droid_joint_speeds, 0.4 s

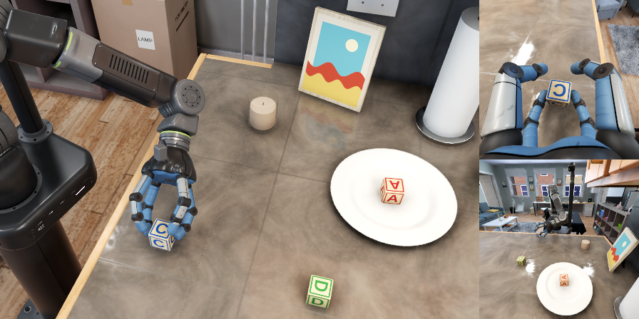R joints 0 20 35 113 107 -87 87, 483 19 83, 37 -82 -44, -77 -1 -64, 58, tips 0 -36 147, 36 0 147, 0 39 147, -38 1 147. Camera 868 -344 824, -35 58 -74, 86 52 0

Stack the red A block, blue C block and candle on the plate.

[0.00, -0.03, 0.00, -0.01, 0.02, -0.01, -0.04, 0.73, 0.000, 0.000, 0.000, 0.000, 0.000, 0.000, 0.001, -0.004, -0.003, 0.004, -0.003, -0.003]
